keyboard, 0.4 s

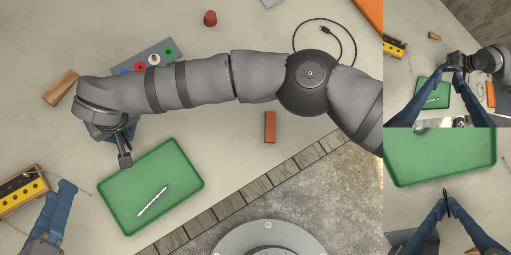R -152 868 228, -1 100 2, -87 0 -50, 4. L -218 668 72, 5 59 81, 67 -62 41, 24. Camera 897, 0 96 28, 100 0 0

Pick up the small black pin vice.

R> d2 r28 k5 e7 j1
